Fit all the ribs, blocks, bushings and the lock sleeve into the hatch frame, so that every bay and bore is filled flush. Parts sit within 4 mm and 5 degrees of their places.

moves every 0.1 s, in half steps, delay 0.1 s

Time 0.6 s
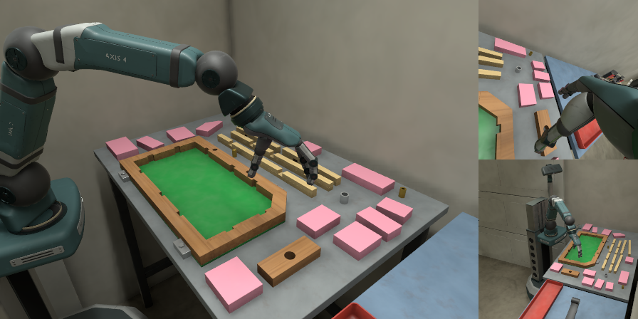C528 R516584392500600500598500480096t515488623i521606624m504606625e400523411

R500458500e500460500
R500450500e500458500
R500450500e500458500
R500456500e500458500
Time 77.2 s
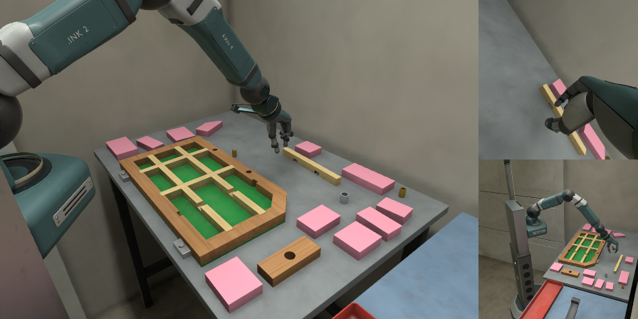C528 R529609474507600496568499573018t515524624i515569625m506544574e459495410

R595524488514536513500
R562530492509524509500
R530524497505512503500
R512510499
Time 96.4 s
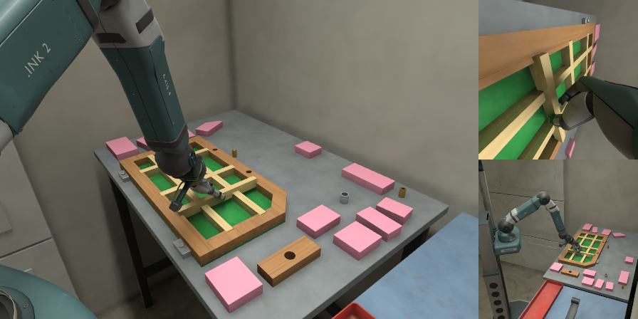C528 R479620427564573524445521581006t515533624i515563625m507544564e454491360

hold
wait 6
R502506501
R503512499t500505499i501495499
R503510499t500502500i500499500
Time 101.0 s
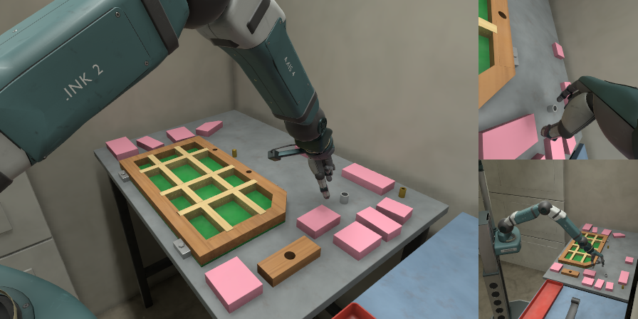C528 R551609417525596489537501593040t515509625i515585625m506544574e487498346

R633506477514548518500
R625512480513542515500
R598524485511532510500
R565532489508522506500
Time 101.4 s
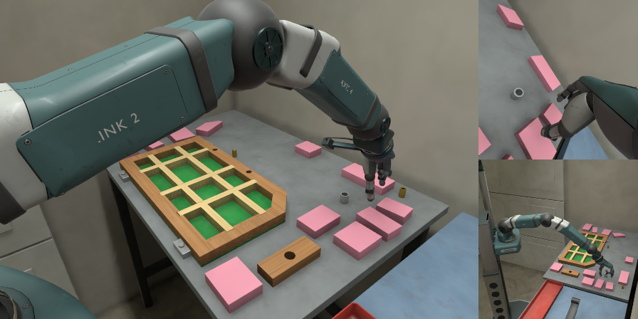C528 R579610413507600493567501574040t515509625i515585625m506544574e499516342

R533524496505512503500
R512512499
hold
R501500498500500500500
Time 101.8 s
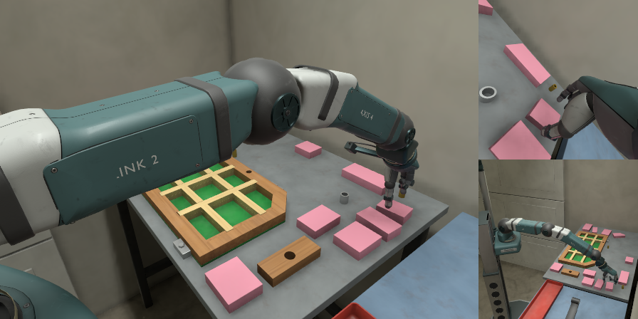C528 R588615411503600496575500566040t515509625i515585625m506544574e502529341

hold
hold
hold
hold
R500506500
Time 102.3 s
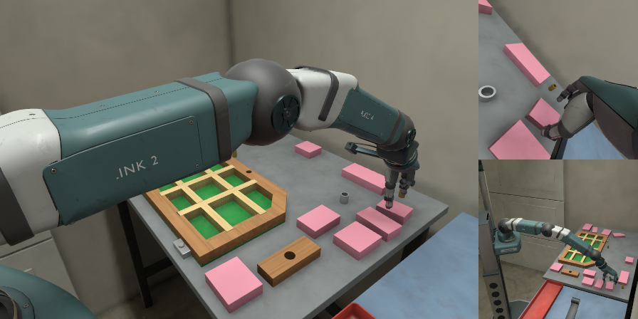C528 R588615411503600496575500566040t515509625i515585625m506544574e503529341

R500512500
R499522502
R499530502
R500530500
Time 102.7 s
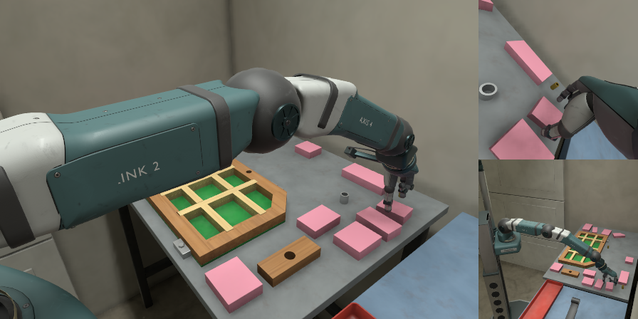C528 R588618411503600496575500566040t515509625i515585625m506544574e503531341

R500522500
R500510500
hold
R500500500
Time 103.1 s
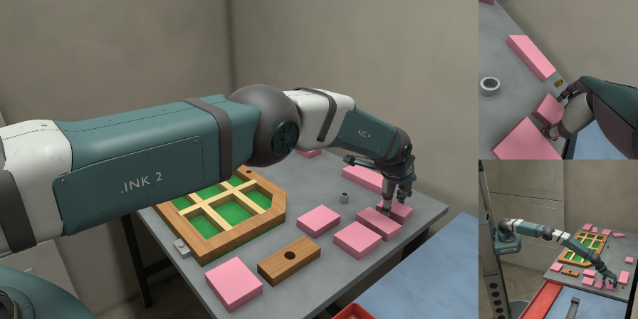C528 R588622411503600496575500566040t515509625i515585625m506544574e503536341

Rt500504500i500495500
hold
Rt500504500i500495500
Rt500503500i500495500
Rt500503500i500495500
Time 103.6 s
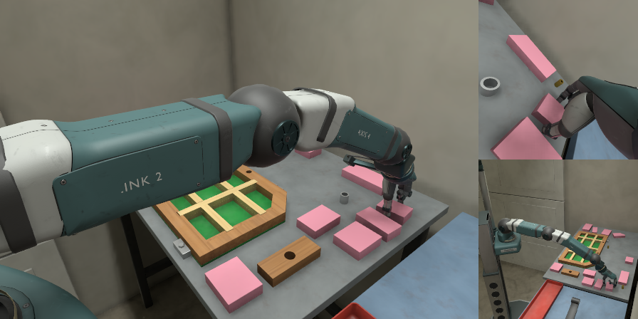C528 R588622411503600496575500566034t515513625i515579625m506544574e503536341

Rt500503500i500495500
Rt500504500i499495500
Rt501501500i500498500
Rt501505499i501495499m500500498
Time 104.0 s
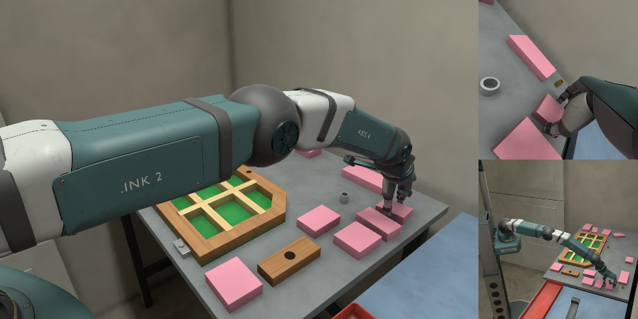C528 R588622411503600496575500566030t515515625i515575626m506544574e503536341

Rm500500497
Rt500506499i500494499m500500497
Rm500500497
Rm500500497
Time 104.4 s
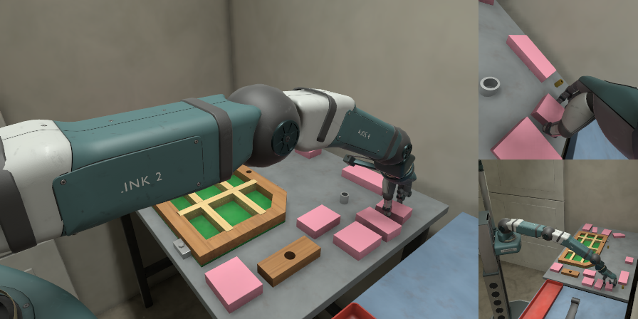C528 R588622411503600496575500566029t515515624i515575625m506544571e503536341

Rm500500497
hold
R500498500m500500498
R500490500
R500476500
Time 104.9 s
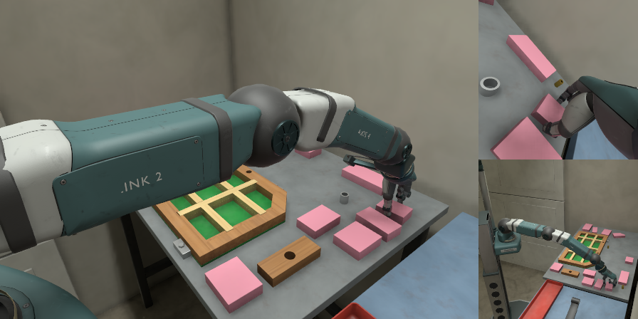C528 R588622411503600496575500566029t515515624i515575625m506544568e503536341

R499450497
R495430493
R480432477501504503500
R462450455500506504500
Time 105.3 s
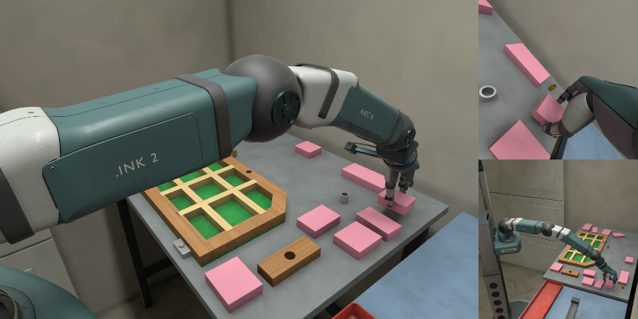C528 R587612411503600497575500566029t515515624i515575625m506544567e502525341

R442472430501510507500
R428490415502514510500
R420498407501516512500
R418500403501518512500t499506500
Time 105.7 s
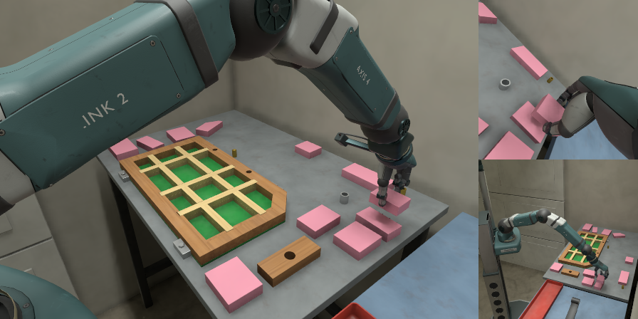C528 R575605397499600498580502560029t515515624i515575625m506544567e498500335

R419502401501518512500
R419502401500518513500
R419502401500518513500
R420502402501520512500
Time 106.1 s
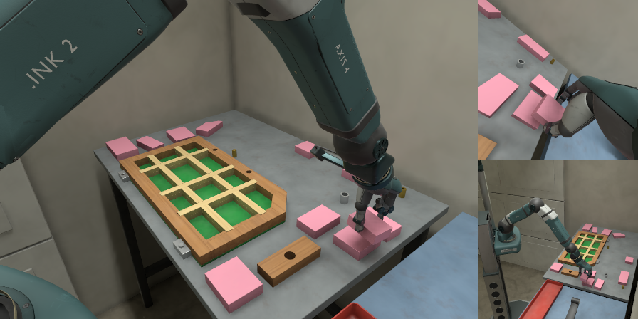C528 R557605376491600501587508549029t514515625i515575625m506544567e492483327

R421502405501520512500
R425502411502520510500
R441502428500516509500
R461502448499512506500
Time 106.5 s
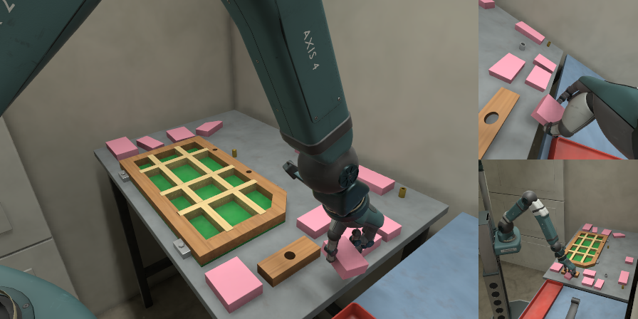C528 R539605356484599505592513536029t514515625i515575625m506544567e486473318

R480502473
R492500489499502502500
hold
R501500498499500502500
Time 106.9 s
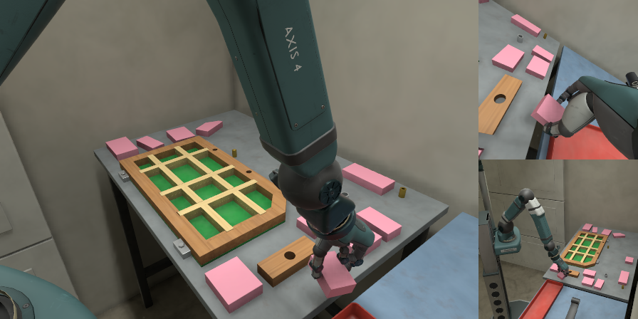C528 R533605349482598506594516531029t514515625i515575625m506544567e484470315

hold
hold
hold
B500500505
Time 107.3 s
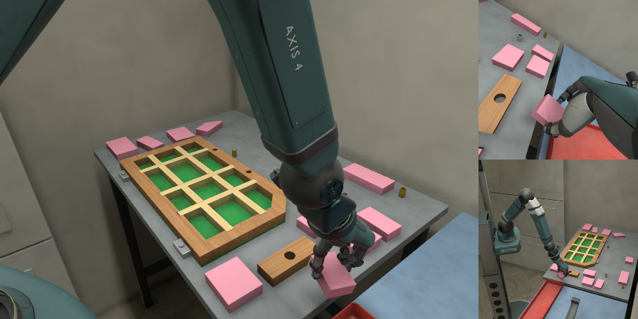C528 R533605349481598505594516530029t514515625i515575625m506544567e484470315

B500500514
B500500525
R499500502 B500500535
B500500544
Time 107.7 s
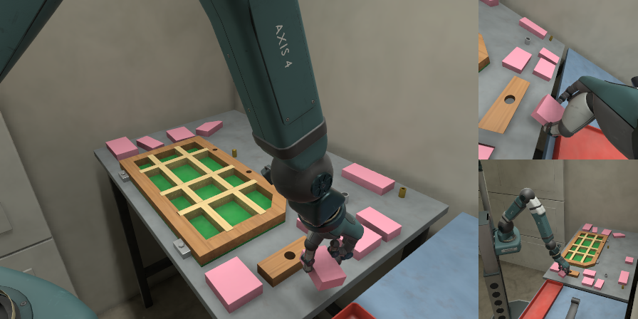C528 R529605354481598504592516535029t514515625i515575625m506544567e482470317

B500500553
R498500499 B500500560
B500500566
B500500571
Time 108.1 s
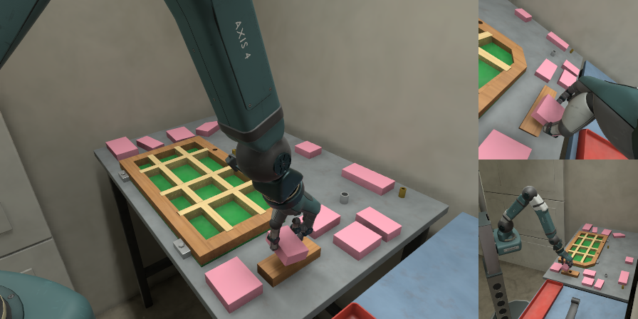C528 R514605370480598501585516550029t514515625i515575625m506544567e475470325

R499500502 B500500575
B500500577
B500500579
B500500579
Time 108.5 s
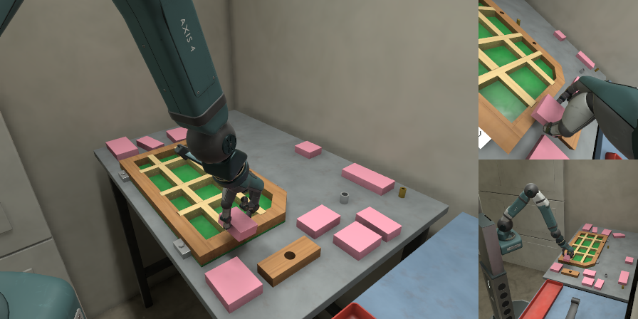C528 R490605387480598497571516568029t514515625i515575625m506544567e463470334

B500500579
B500500576
B500500573
B500500567
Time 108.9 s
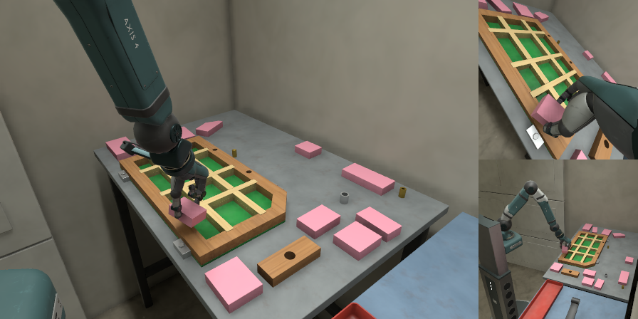C528 R462605397482598492553516583029t514515625i515575625m506544567e448470340

B500500561
B500500554
R500500500 B500500546
B500500536
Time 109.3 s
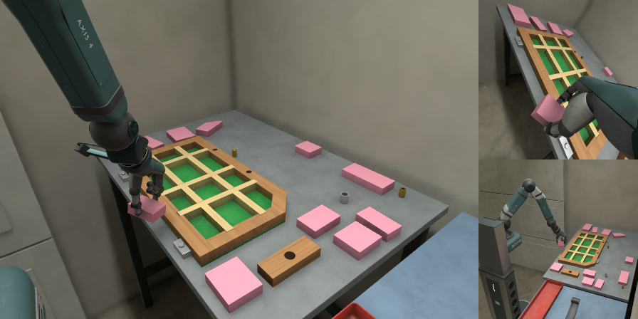C528 R439605401484598489537516591029t514515625i515575625m506544567e435470342

R502500501 B500500527
B500500517
R503500499 B500500508
B504500501
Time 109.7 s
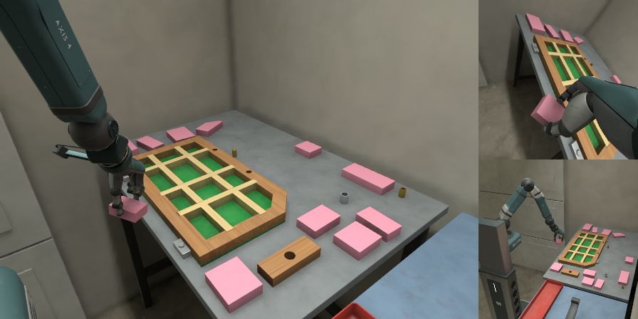C528 R431605401484598488530516594029t514515625i515575625m506544567e429470342

B511500499
B519500499
B527500500
B535500500
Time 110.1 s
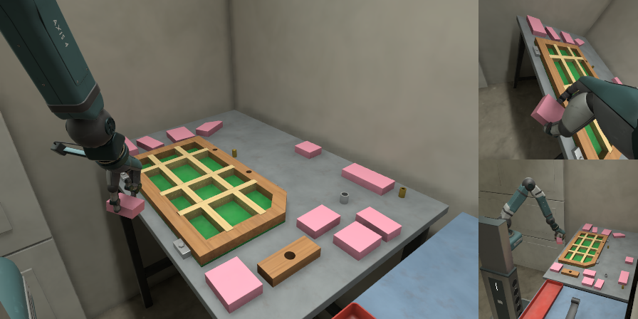C528 R427605406484598488530516594029t514515625i515575625m506544567e426470345

R499500502 B542500500
B549500500
B555500500
B559500500
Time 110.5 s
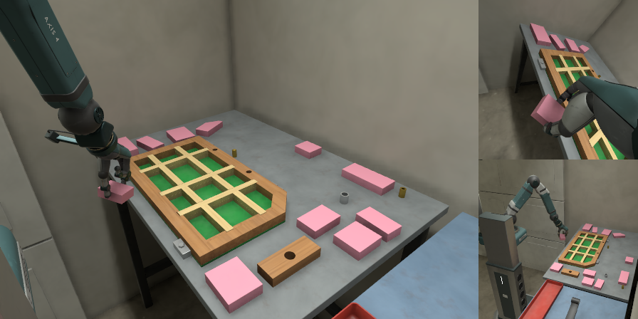C528 R416605422484598488530516594029t514515625i515575625m506544567e416470360

B563500500
B567500501
B569500501
B570500500
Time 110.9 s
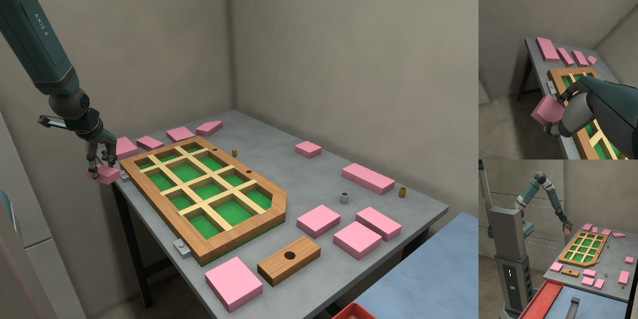C528 R399605445484598488530516594029t514515625i515575625m506544567e400470382

B570500500
B569500500
B567500501
B564500500
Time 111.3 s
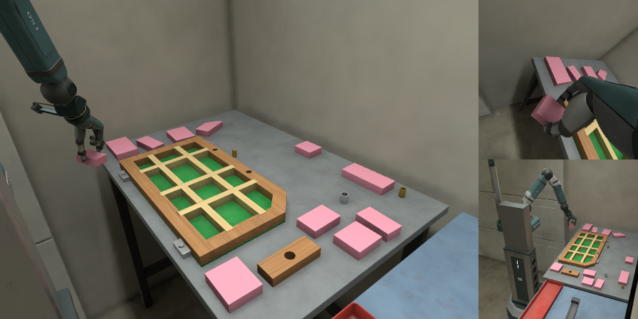C528 R381605470485598488530516594029t514515625i515575625m506544567e382470407

B560500500
B556500500
B550500501
B544500500
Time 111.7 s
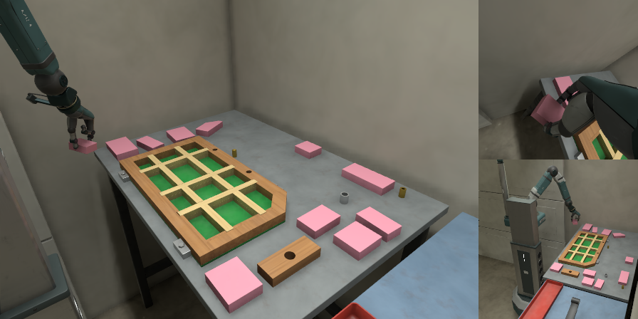C528 R366605491485598488530516594029t514515625i515575625m506544567e366470429

B537500500
B529500500
B521500500
B513500500
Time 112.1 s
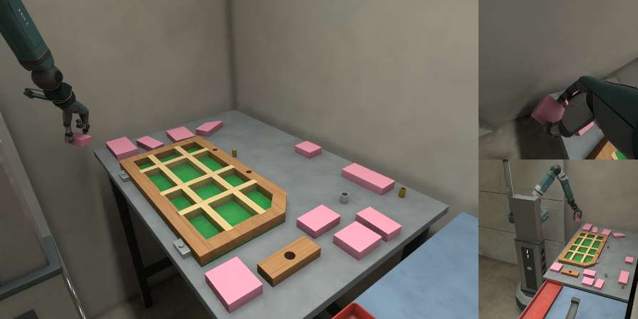C528 R357605503485598488530517594029t514515625i515575625m506544567e356470443

B506500500
hold
hold
hold
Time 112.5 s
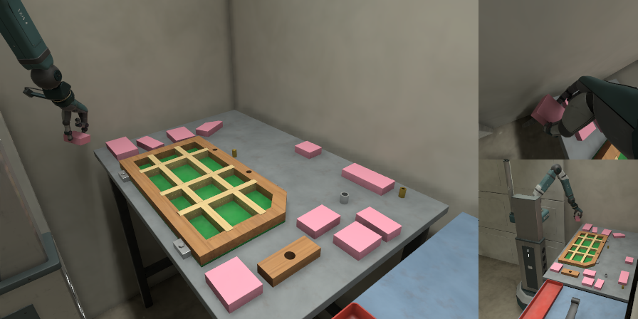C528 R356605505485598488530516594029t514515625i515575625m506544567e354470446

hold
R506500496500502500500
R517500493500504500500
R543500480500512500500
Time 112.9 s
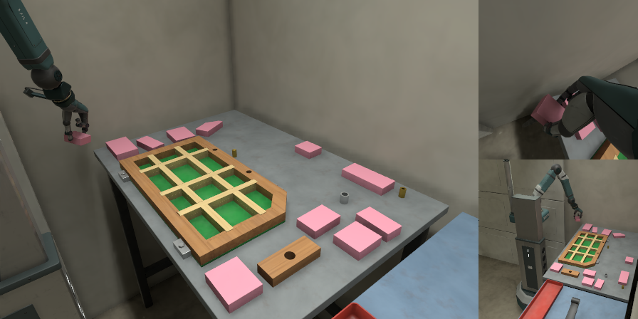C528 R357605505484598488531516594029t514515625i515575625m506544567e355470445

R568500468500518500500
R593498458500526500500
R610500451500530500500
R618500448500532500500
